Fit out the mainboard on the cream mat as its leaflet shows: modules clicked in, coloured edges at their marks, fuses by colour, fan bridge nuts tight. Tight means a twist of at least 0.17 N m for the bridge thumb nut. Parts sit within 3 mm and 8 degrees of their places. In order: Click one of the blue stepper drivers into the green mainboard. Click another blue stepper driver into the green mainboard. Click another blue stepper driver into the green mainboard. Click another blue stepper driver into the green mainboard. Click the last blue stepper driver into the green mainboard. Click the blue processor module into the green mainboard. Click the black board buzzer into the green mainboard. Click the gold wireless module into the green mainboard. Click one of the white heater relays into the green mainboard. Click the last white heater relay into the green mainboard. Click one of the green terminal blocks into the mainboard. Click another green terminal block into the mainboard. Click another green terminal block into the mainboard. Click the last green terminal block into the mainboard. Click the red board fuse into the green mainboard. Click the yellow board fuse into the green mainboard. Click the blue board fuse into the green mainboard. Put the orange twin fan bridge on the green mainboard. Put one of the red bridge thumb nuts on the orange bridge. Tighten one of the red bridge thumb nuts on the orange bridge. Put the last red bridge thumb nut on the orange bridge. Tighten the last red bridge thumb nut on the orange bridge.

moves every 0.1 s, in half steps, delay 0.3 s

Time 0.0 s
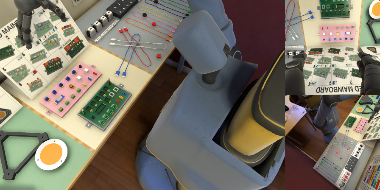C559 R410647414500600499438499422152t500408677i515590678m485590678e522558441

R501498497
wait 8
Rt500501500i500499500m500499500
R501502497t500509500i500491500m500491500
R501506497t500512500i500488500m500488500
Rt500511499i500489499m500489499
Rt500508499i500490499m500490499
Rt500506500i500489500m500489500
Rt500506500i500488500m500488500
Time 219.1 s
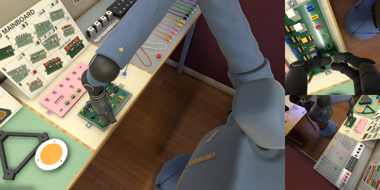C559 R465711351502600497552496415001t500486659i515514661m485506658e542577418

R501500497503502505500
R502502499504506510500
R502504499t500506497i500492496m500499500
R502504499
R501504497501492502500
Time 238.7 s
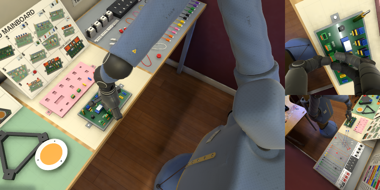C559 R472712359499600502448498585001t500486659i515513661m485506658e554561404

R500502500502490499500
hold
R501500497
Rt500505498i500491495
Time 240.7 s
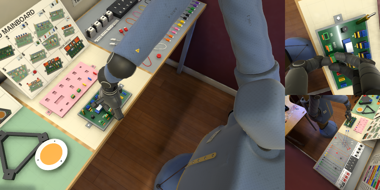C559 R472714359495600501441496580000t500488657i515512659m485500655e555562406

R501496497494512499500
R501500497493508500500
R502500499492504503500
R500502500492500503500
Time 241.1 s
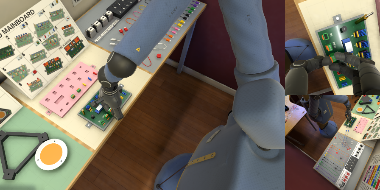C559 R472713359495600500444497583000t500489658i515513660m485500656e556562407

R499504498494498501500
R499506498496498500500
hold
hold
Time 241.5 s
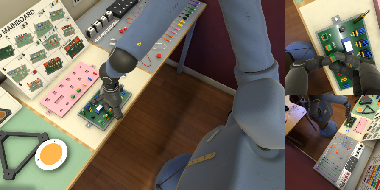C559 R472713359494600494446501584000t500489658i515513660m485500656e557564413

R501500497
R501496497501502502500
R501494497499504503500i500483491
R501494497495506503500
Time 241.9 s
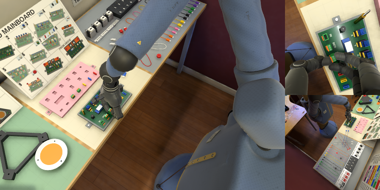C559 R472713359493600493445502584000t500489658i515513660m485500656e558565415

R501496497493506504500
R502498499495504503500
hold
hold
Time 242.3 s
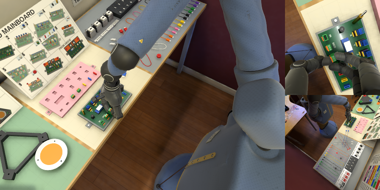C559 R472713359491599491448503585000t500489658i515513660m485500656e559565416

hold
R502498496498502501500
R502498496497504499500
hold
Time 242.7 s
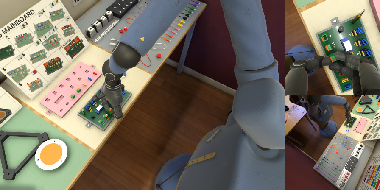C559 R472713359490599490449504586000t500489658i515513660m485500656e561566419

R501500497
R501502497
R501502497
R501504497499500498500e496502500
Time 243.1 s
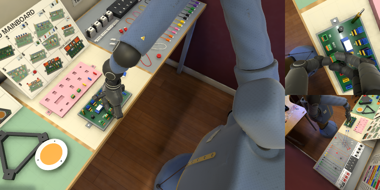C559 R473713359490599488450505587000t500489658i515513660m485500656e561567420

R502504496
R502504496
R503506498
hold
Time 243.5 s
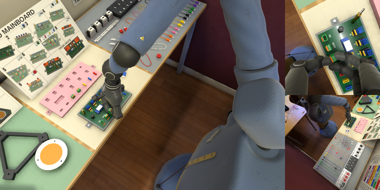C559 R472713359491599488450506587000t500489658i515513660m485501656e561567420

hold
R503502498
R503500498
R503498498499502498500
hold
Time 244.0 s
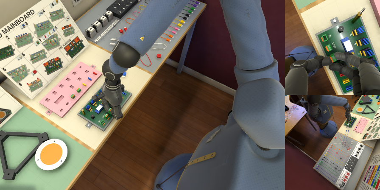C559 R472713359490599488450506587000t500489658i515513660m485501656e561567420

hold
R503500498
hold
R504502500
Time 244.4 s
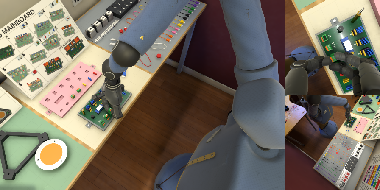C559 R472713359491599487451507587000t500489658i515513660m485501656e561567420

hold
R503504498
hold
R503506498
R503506498502498499500
hold
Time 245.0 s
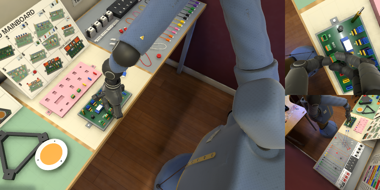C559 R473713359491599487451507587000t500489658i515513660m485501656e561567421

hold
R503508498
R502512499
R502514499
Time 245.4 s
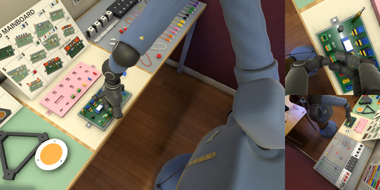C559 R473714359491599487451506587000t500489658i515513660m485501656e561567420

R502516499
hold
Ri500483493
hold
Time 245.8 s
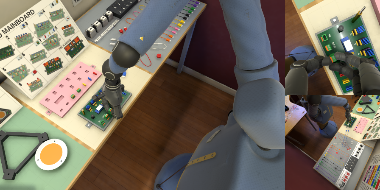C559 R473714359491599487450506587000t500489657i515513660m485500656e560567420

hold
R502504496
R502496496500500500500t500511493i500487495m500497498
Rt500504497i500495498m500499499
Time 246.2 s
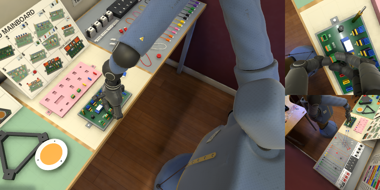C559 R472714359491599488450506587000t500489657i515513659m485500655e560567420

R502496496t500499500i500500499m500501500
Rt500497500i500501500m500502500
R501498497t500497500i500502500m500503500
Rt500496499i500503499m500505500
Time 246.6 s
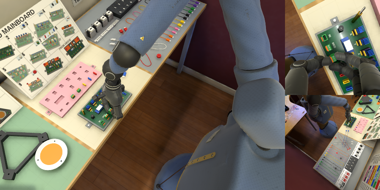C559 R472714359490599487450506587000t500489658i515514660m485501656e561567421

Rt500492501i500507500m500513503
Rt500495500m500513503
R501498497i500502500m500510503
Ri500498500m500506502
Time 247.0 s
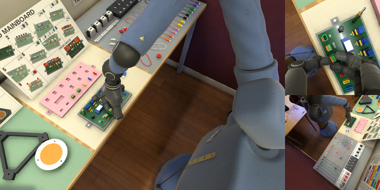C559 R473714359491599487450506587004t500484658i515517659m485505656e561567420

R501496497m500504502
R499490498t500500501m500504502
R499480498
R501472497m500501500
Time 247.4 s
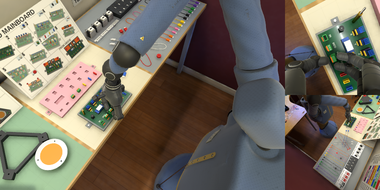C559 R473714359491599487450506587015t500480658i515520660m485516659e561567420

R501468497e517486494
R501476497m500499500
R501484497
hold
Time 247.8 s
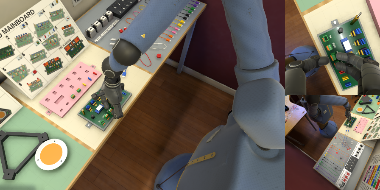C559 R473710359490599487450506587016t500480659i515519660m485519660e563566420

hold
hold
R493496504507510493500
R487496513513520487500
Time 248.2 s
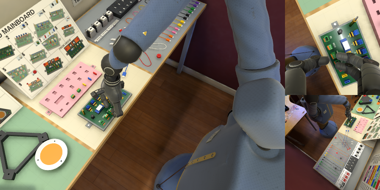C559 R472707359490599487450506587016t500480659i515519660m485518660e565564419

R482500513517524485500
R485508514515522486500
R491510508510512489500
R497508502504504495500
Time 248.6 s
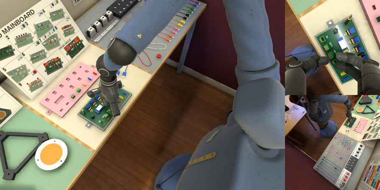C559 R471707361496600494459504591016t500480659i515519660m485518660e561563415

R501506497
R502506496
R502506496
R502508496
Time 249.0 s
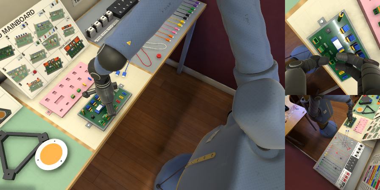C559 R469709363502600499467501594016t500480659i515519660m485518660e555563408

R501510494t500499501
R501514497
R501516497t500497503
R502518499
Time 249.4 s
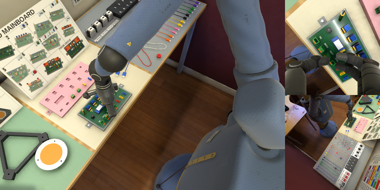C559 R470710362502600499466501594014t500482657i515519660m485518660e554563408

R503520498t500496505
R502522499t500495506
R502520499t500495508
Rt500494508
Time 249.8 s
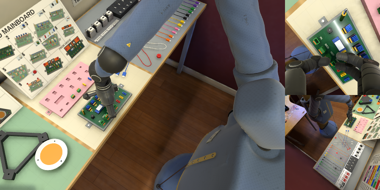C559 R470711361502600499466502594014t500482654i515519660m485518660e553564409

Rt500492509
Rt500491510
R502512499t500490510
R502502499t500489511
R502492499503502501500t500489511e505492490
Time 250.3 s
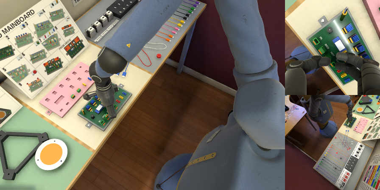C559 R470712361502600498466502594012t500484655i515519660m485518660e553565409

R499478498503506501500t500489509
R493470497503516501500t500490507
R480468503503540501500t500496501
R465472508503566501500t500506495i500499500
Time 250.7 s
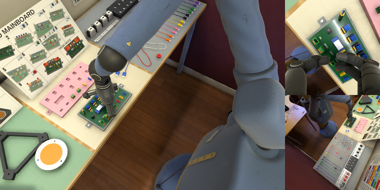C559 R469710362502600499468502595017t500479662i515519660m485518660e554564409

R454478512503586501500t500508493e477520512
R448484516504598502500t500507494i500501500e468526513
R446488515504602502500i500499500m500499500e464530513
R446492515503604501500e459534514
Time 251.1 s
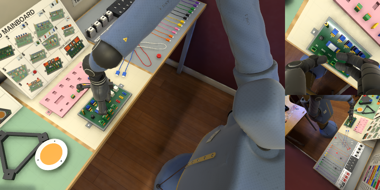C559 R464704363501600499503501600020t500476663i515518660m485518660e554564409

R444494516503604501500i500499500e457538515
R444496516503604501500e456542516
R446498515503604501500e455544514
R446502515503604501500e454544512
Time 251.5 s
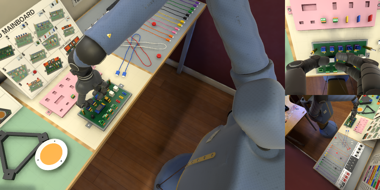C559 R453702368502600500571499571014t500481658i515518660m485518660e547569411

R444504516501604502500e454548512
R444506516501602502500
R446510515501602502500
R447514514502602499500
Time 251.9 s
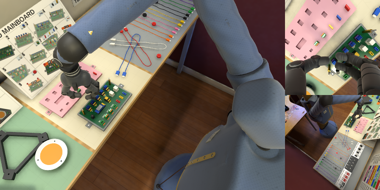C559 R441702371503600500600497502014t500481658i515517660m485518660e538578414

R452520514500590500500
R460522511501572502500e466546510
R476522508501546502500e478532507
R491520501500522500500
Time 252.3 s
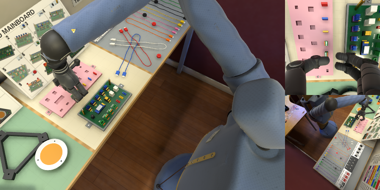C559 R429705375503600498575497433014t500481658i515517660m485518660e529589417

R497512499500508500500
hold
hold
hold
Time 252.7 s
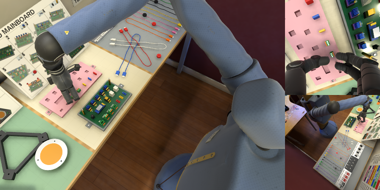C559 R425710377503600497552496415014t500481658i515517660m485518660e524597419

R501506497
R501514497501500502500
R502520499
R502518499
R501514497
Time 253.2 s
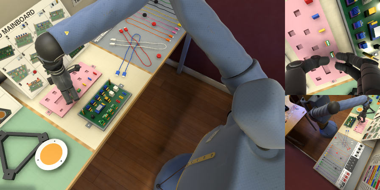C559 R425711377502600497552497414014t500481658i515517660m485518660e523597419

R501510497
hold
R502502499
Rt500504500i500496500m500496500
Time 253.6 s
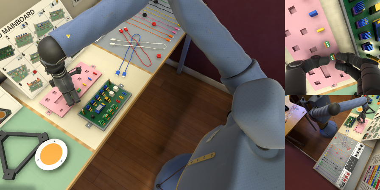C559 R425715377502600498552497414014t500481658i515517660m485518660e523600421

Rm500495500
Rt500504500i500495500m500495500
Rt500504500i500495500m500495500
Rt500499500i500500501m500495500
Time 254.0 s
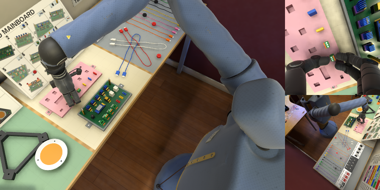C559 R425716377502600498552497414012t500482658i515517660m485517660e522600421

Ri500501500m500495500
R501498497t500501499i500498499m500500499
Rt500504498i500496498m500499498
Rt500506497i500494497m500498498
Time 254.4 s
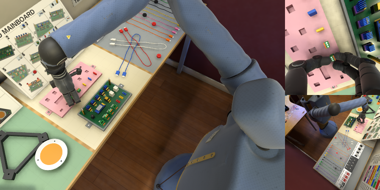C559 R425716377502600498552497414004t500485659i515513661m485510660e522600421

Rt500506497
Ri500494497m500498499
Rt500506497
R501496497i500493497
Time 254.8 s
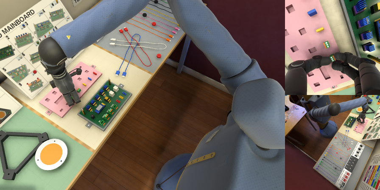C559 R425716377502600498552497414003t500485658i515513660m485508659e522600421

R501488497m500499500
R502476496
R508454490
R517438482
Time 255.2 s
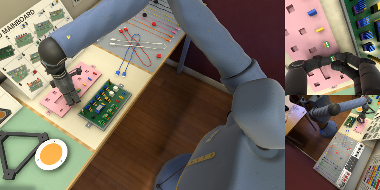C559 R425716377502600498552497414002t500486658i515513660m485506658e522600421

R537436465502500499500e524460490
R558444450e529460494
R570456438e530470503
R574472433499500498500e525482510
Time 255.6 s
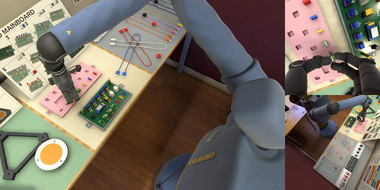C559 R426708375501600498552497414001t500486658i515513661m485506658e525596420

R577488431e519490512
R577500431e515498512
R577514431e505506511
R572526434498498497500e496514512
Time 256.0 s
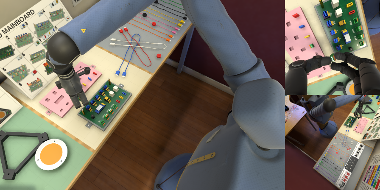C559 R440699363502600498552498414001t500486658i515513661m485506658e532588420

R557540448e487522513
R541550463e481530512
R521544480
R508530490
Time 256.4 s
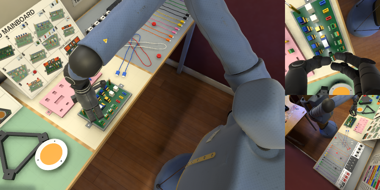C559 R456701349502600498552497415001t500486658i515513661m485506658e534588422

R502512496
R501504497
hold
hold
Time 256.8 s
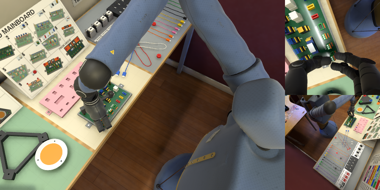C559 R461710344503600498552496415001t500486658i515513661m485506658e531593424

R499502498
R499506498502502499500
R499506498
R499504498500500500500
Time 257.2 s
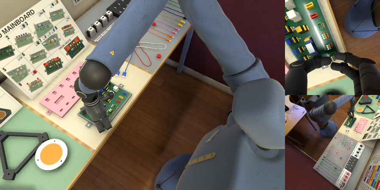C559 R461711344503600497552496415001t500486658i515513661m485506658e531593424

R501504497500496500500
hold
R501502497500502500500
R502504499500508500500
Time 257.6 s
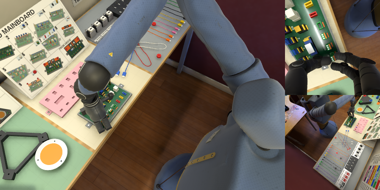C559 R461712344504600498552496415001t500486658i515514661m485506658e530594424

R502504499500504500500
R501504497500498500500
hold
hold
